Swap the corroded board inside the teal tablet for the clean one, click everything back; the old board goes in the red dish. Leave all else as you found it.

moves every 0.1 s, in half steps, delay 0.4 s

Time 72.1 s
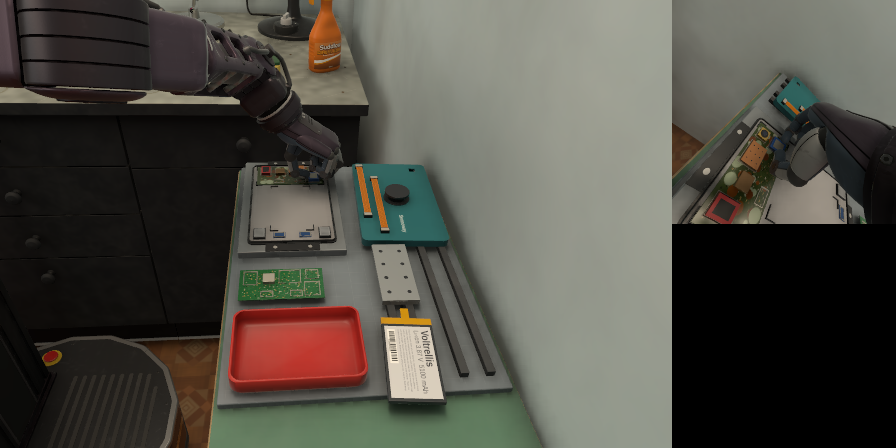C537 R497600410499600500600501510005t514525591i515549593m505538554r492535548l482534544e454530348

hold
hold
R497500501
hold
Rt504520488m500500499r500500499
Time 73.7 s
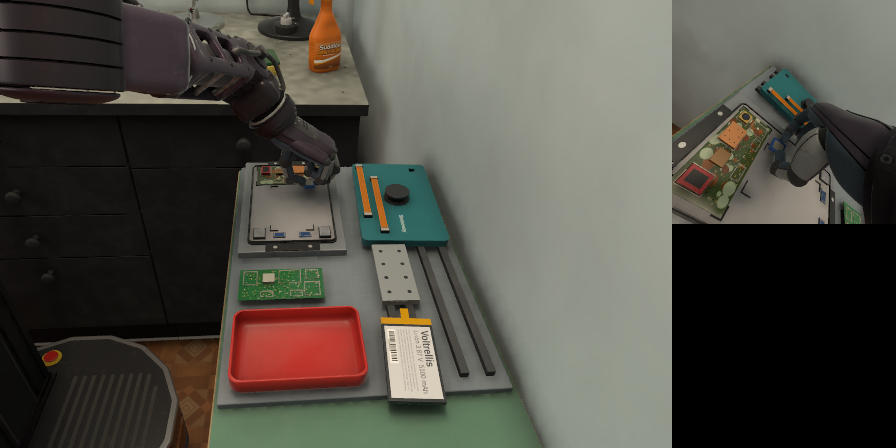C537 R496598401499600500600501510005t514525591i516549592m505538552r492536547l481535543e451527339

R497500490
hold
hold
hold
hold
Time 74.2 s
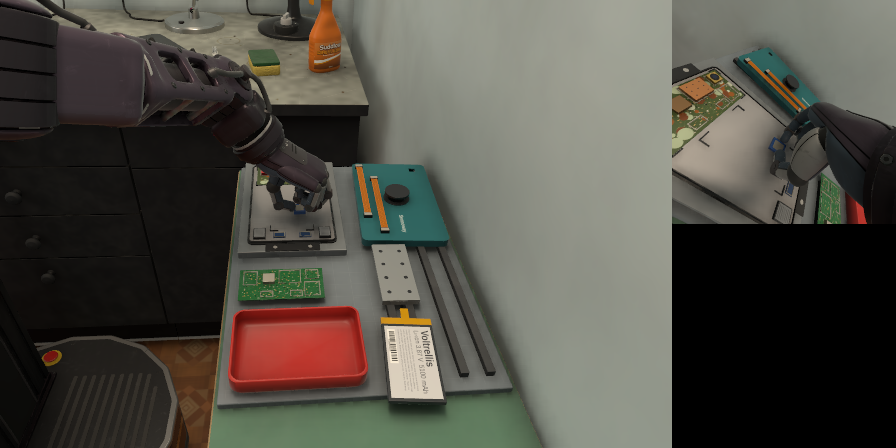C537 R493598387499600500600501510005t514525591i516549592m505538552r492536547l481535543e446527327

hold
R499500502504502499500
R500500500508502501500
R500504500508502501500
R500506500508502501500t504520487i503482488
R499508502
R497508501
R497506503
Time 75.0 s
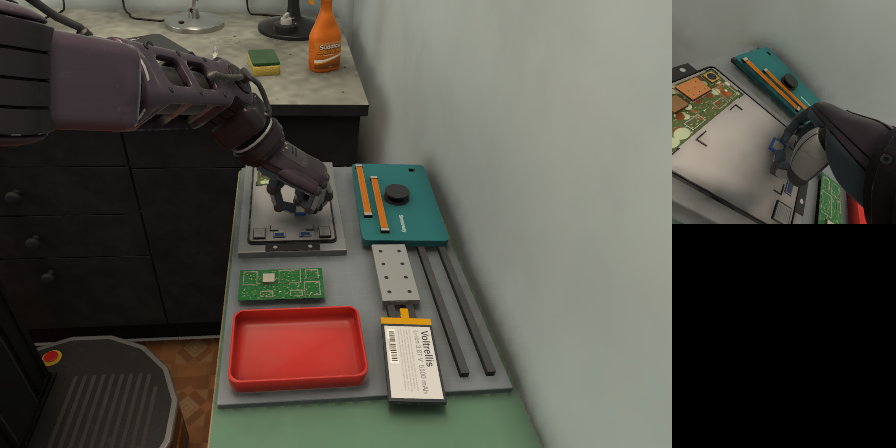C537 R494598386499600503600501509005t514525591i516549592m505538552r492536547l481535543e446528325

hold
R499500502
hold
hold
Rt502516491i503486492
